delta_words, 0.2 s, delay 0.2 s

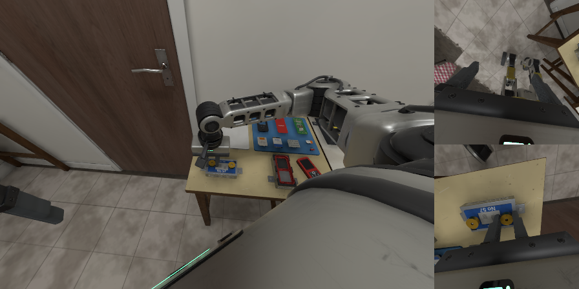R -18 441 273, 0 100 0, -100 0 2, 24. L -294 231 23, 0 100 0, 87 0 50, 110. Base. Head -30 51. Camera 483, 0 78 63, 100 0 0

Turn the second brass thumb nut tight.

R right 0 cw 54 close 24 L right 0 B500500500
